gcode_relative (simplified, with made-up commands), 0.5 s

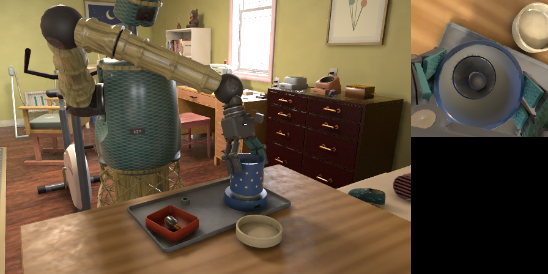R 671 319 114, 34 19 -92, 50 -87 1, 95. Camera 1493 42 443, -95 18 -27, 18 98 0

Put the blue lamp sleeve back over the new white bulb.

G91 G1 X0.6 Y-0.3 Z-11.2 A0.0 B0.0 C0.0 S87.1
